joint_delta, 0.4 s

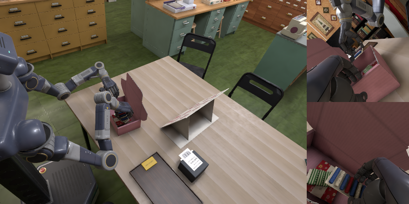R joints 14 52 -57 103 17 -103 52, 502 -41 117, 0 0 -100, 100 -2 0, 40, tips 14 18 124, 21 73 125, 4 73 126, -13 73 122, -27 69 109. L joints 35 42 -27 64 90 -101 -88, 515 162 79, 10 -55 -83, 6 83 -55, 31, tips 15 -24 125, 20 -70 125, 3 -70 125, -12 -70 122, -27 -72 110. Torso joints 465. Base. Camera 197 -702 992, 43 55 -71, 85 -52 11

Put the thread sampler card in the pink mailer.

R420486478395455571553485t500518496i499490498m500494499r500496500l500501500 L499498498498496502497498t500500500i501504500m500500500r500500500l500500500 B500500500
